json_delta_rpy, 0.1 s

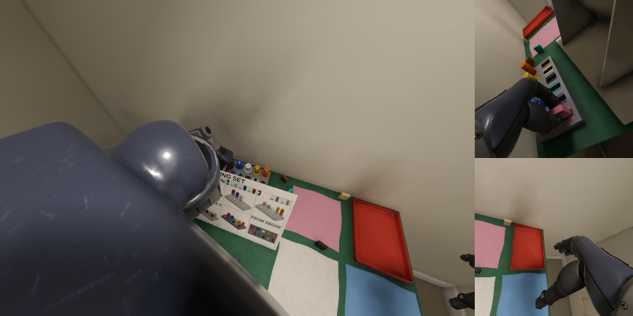R 461 -239 377, 0 0 -100, 100 0 0, 96, tips 15 -12 123, 21 106 124, 4 106 125, -13 107 122, -28 104 102. L 335 493 74, -1 0 -100, -52 85 1, 9, tips 15 -33 124, 24 -56 126, 7 -57 126, -10 -43 56, -22 -42 51. Base. Head 52 52. Camera 79 60 804, 38 48 -79, 79 -62 0

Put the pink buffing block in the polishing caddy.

{"left": {"grip": 0.00}}
